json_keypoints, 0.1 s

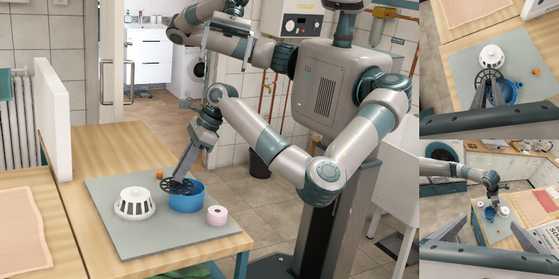R 443 -131 408, 47 50 -73, 82 -56 14, 128. L 672 36 131, 39 -13 -91, -32 -95 0, 15. Camera 1203 948 703, -52 -76 -39, -84 53 9
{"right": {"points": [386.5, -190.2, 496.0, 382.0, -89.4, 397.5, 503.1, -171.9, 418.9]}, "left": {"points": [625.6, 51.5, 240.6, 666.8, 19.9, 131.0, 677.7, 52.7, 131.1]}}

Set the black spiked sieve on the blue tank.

{"right": {"points": [386.3, -189.9, 496.3, 382.0, -89.3, 397.7, 503.0, -171.7, 419.3]}, "left": {"points": [594.8, 39.0, 238.1, 637.0, 13.7, 128.2, 643.5, 32.8, 128.1]}}
